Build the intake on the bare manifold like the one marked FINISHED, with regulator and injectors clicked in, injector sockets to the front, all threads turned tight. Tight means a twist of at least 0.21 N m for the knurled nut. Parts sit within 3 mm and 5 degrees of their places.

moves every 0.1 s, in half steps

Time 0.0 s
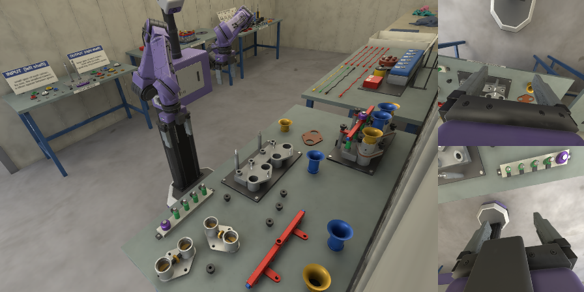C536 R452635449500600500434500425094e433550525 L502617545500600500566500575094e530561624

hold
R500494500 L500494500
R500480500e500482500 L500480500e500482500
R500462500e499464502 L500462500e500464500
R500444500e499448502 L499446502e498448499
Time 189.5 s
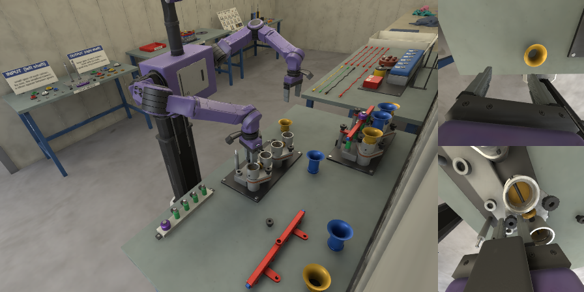C536 R521672451501600500541499409026e446584431 L587657560500600500420500439078e547580630

R500504500502642501500
R500504500502634501500
R500504500502618501500e513470518
R500504500502604501500
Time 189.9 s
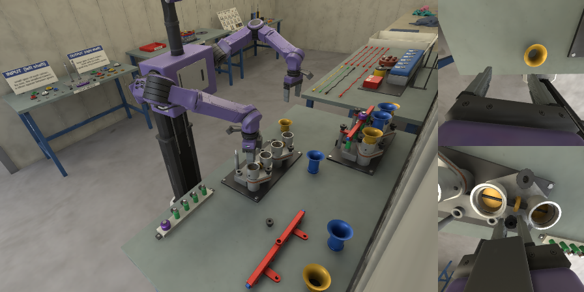C536 R521672451501600500473500404026e449577435 L587657560500600500420500439078e547580630

R500504500502598501500
R500504500502596501500e511476517
R500504500503594499500
R500504500503594499500
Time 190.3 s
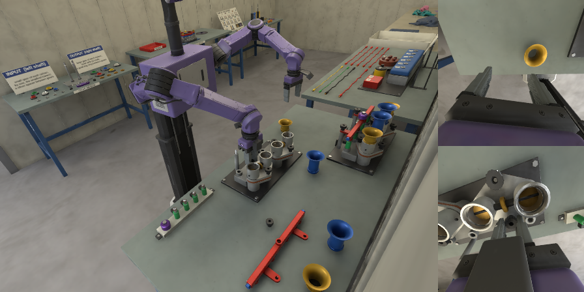C536 R521672451501600500421500439026e451573438 L587657560500600500420500439078e547580630

R500504500503594499500e514476521
R500504500502594501500
R500504500500594500500e514478524
R500504500500594500500
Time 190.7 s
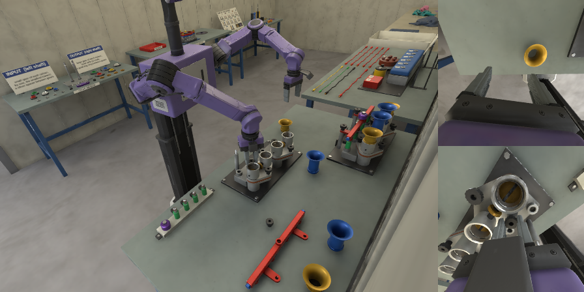C536 R521672451501600500401501490026e453569442 L587657560500600500420500439078e547580630

R500504500500596500500
R500504500502596501500e518476530
R501500498500488500500
hold
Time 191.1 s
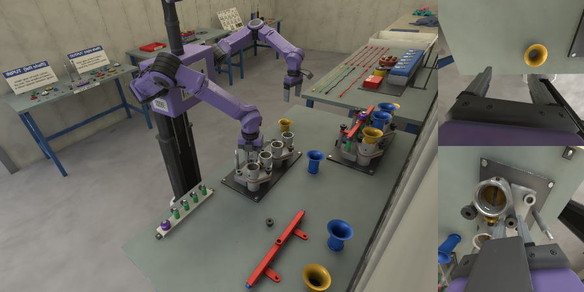C536 R521672451501600500401501517026e455565446 L587657560500600500420500439078e547580630

hold
hold
hold
R500500496500516500500e499498502
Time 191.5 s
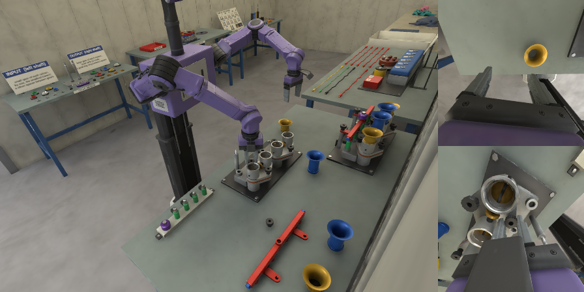C536 R521672451501600501400500504026e454567444 L587657560500600500420500439078e547580630

R500500496500528500500
R500500496500528500500
R499500497498518499500
R501500498
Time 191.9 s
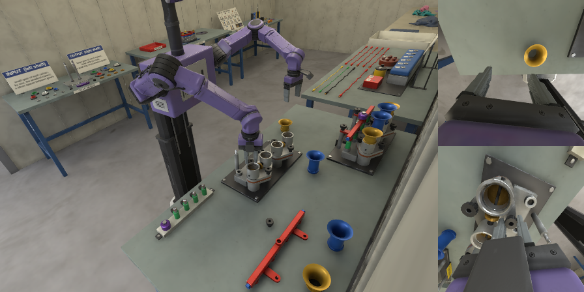C536 R521672451501600500402501518026e455566445 L587657560500600500420500439078e547580630

hold
hold
R501500498500512500500
R501500498500526500500
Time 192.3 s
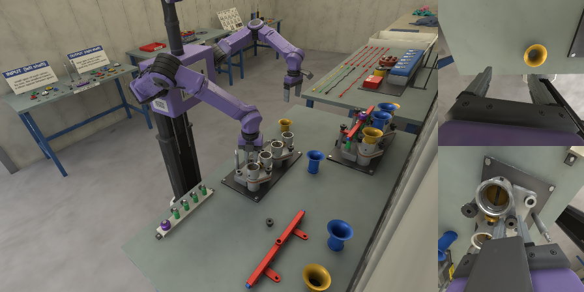C536 R521672451501600500402501522026e455566446 L587657560500600500420500439078e547580630

R501500498500536500500e503494506
R501500498500538500500
R500500500500538500500
R500500500500538500500
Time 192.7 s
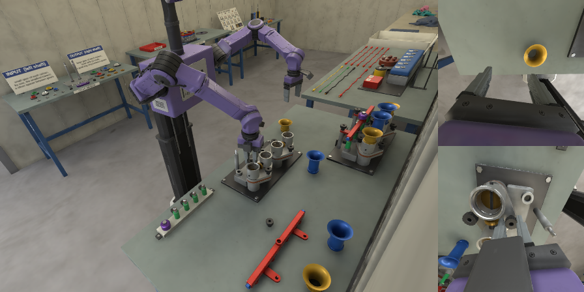C536 R521672450500600500408500540025e456564447 L587657560500600500420500439078e547580630

R500500500500528500500
hold
hold
hold
hold
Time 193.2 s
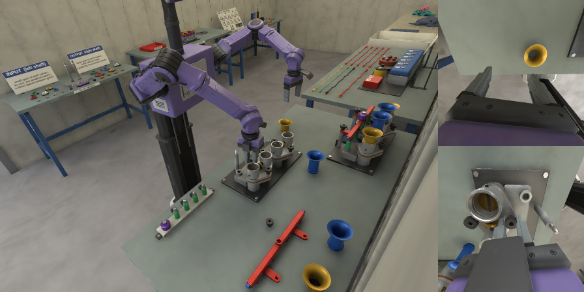C536 R521672451500600500413500550025e457563449 L587657560500600500420500439078e547580630

R500500500500502500510
R500500500500502500508
hold
hold
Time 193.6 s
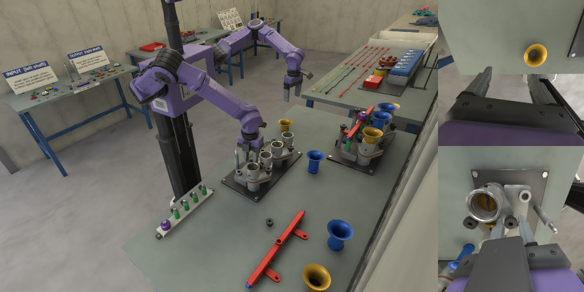C536 R521672451500600500414500551033e457563449 L587657560500600500420500439078e547580630

R503490499
R501474498
R490458497501494498500
R466454495499486497500
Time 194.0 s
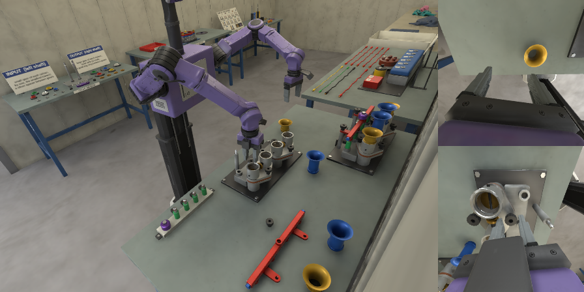C536 R520668450501600501413500550033e455561449 L587657560500600500420500439078e547580630

R428462490498472499500e427464474
R387474482500456500500
R360486469500444500500
R347496458499436502500e359488449
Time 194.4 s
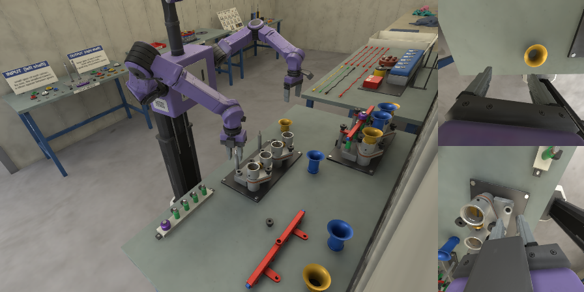C536 R501663447502600500403501525033e439555443 L587657560500600500420500439078e547580630

R347506447499434502503e350508448
R352512438499432502500e342528451
R358516425499430502500e338544460
R364520415499430502500e340562472
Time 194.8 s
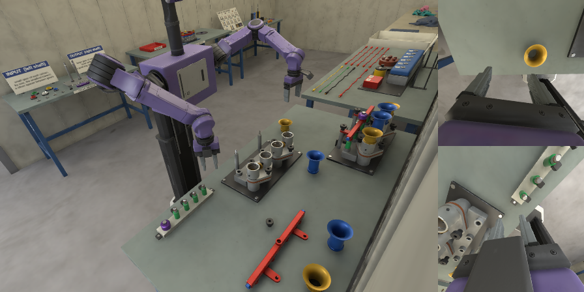C536 R476665436502600500401502485036e412558435 L587657560500600500420500439078e547580630

R371524403498430504500e347572485
R377528395498432504500e364572499
R387534389498432504500e408544509
R398538381500434504500e457510513
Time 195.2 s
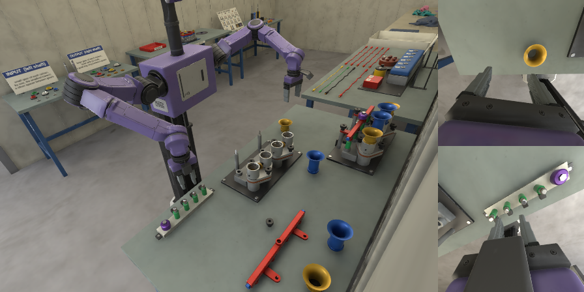C536 R456670418502600500416502446036e387570434 L587657560500600500420500439078e547580630

R413538387498442504500e493488510
R433536402498454504500e513488500
R456530431497470501500e516494495
R475518462
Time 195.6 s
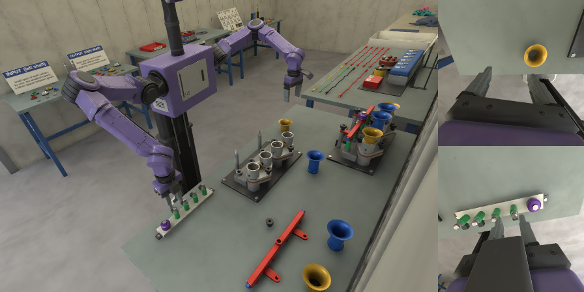C536 R445676402501600501432501426036e387569435 L587657560500600500420500439078e547580630

hold
R496500498499500502500
hold
R500500500
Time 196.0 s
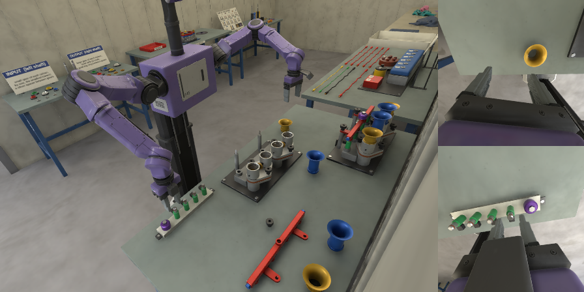C536 R444676401500600500433500426036e387569434 L587657560500600500420500439078e547580630

hold
R501504498
R504508497500498500500e511500497
R506532497e527506487
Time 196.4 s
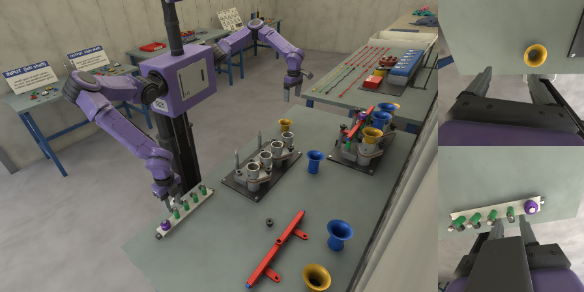C536 R445677401500600500433500425036e388569434 L587657560500600500420500439078e547580630

R505570496e537526474
R504582497e531538472
R500562500
R500530500
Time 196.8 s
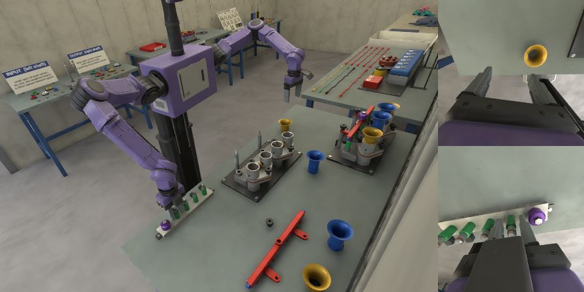C536 R445689401500600500434500425036e393574430 L587657559500600500420500439078e547580630

hold
hold
hold
R500500500500500500464
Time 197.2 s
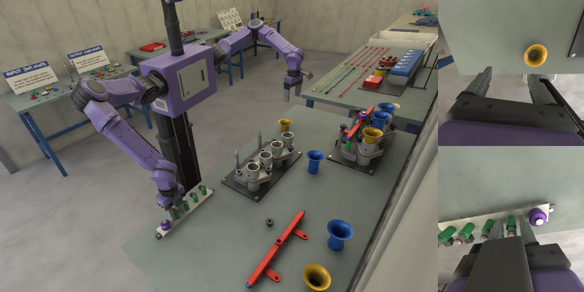C536 R445689401500600500434500425036e394575429 L587657560500600500420500439078e547580630

hold
hold
hold
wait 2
R500488500
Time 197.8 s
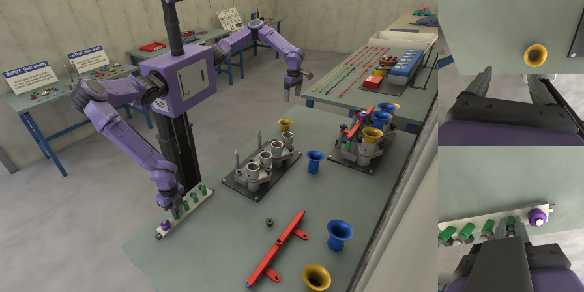C536 R445689401500600500434500425020e394575429 L587657560500600500420500439078e547580630

R500478500
R500462500
R503448504
R512420511
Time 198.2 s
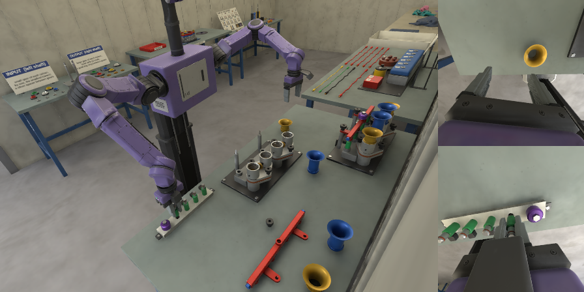C536 R445684401500600500434500425020e393571431 L587657560500600500420500439078e547580630

R528398524e523414542
R553390545e544402549
R578400565e557412547
R600420584e562436536
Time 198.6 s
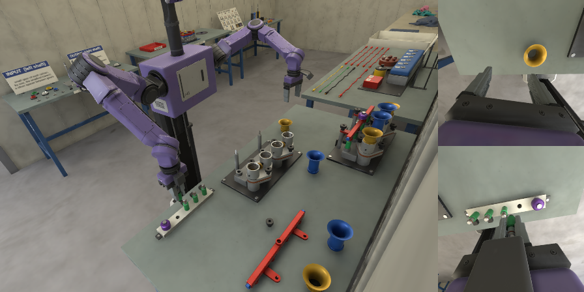C536 R453667407500600499434500425020e398556439 L587657560500600500420500439078e547580630

R611442592e570452526
R616464597e583464520
R618478601e594474519
R622492603e603482520
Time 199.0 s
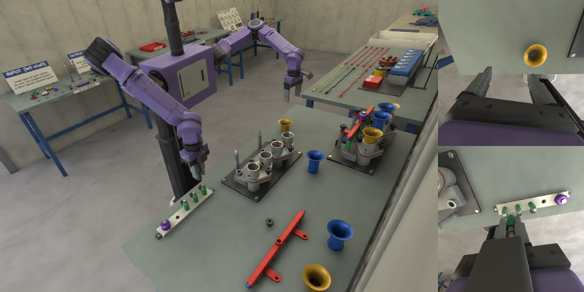C536 R470659421499600499434499425020e412548443 L587657560500600500420500439078e547580630

R623500605e610490523
R625510604e617500527
R624516603e620508531
R622526603e620518535
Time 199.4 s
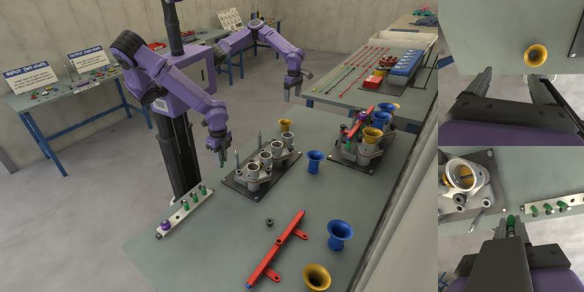C536 R493659440499600499434499425020e432547448 L587657560500600500420500439078e547580630

R622532603e619526540
R618542601e618538543
R612550595e612548545
R591558579e594552537
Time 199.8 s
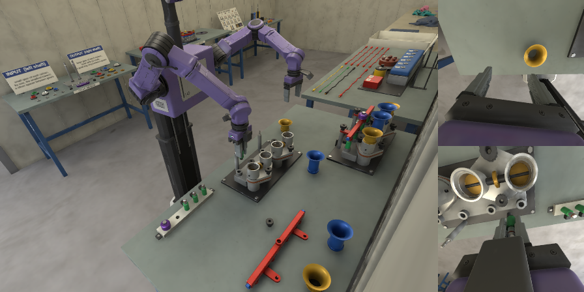C536 R511664455499600499434499425020e453553456 L587657560500600500420500439078e547580630

R566558559e572550527
R536540533
hold
hold
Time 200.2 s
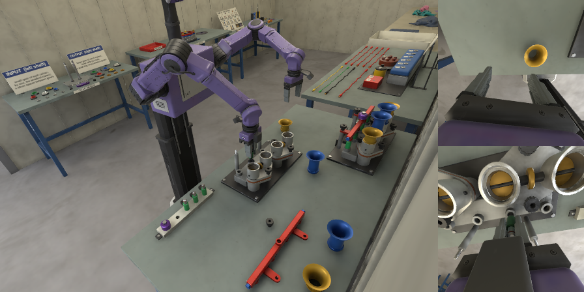C536 R522673464500600500434500425020e463559459 L587657560500600500420500439078e547580630

hold
hold
R502502501
R503506499
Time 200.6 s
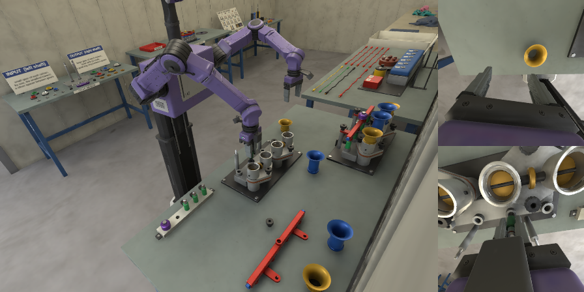C536 R523673465500600500434500425020e463560459 L587657560500600500420500439078e547580630

R504508497
R501512498
R501512498
R500514500
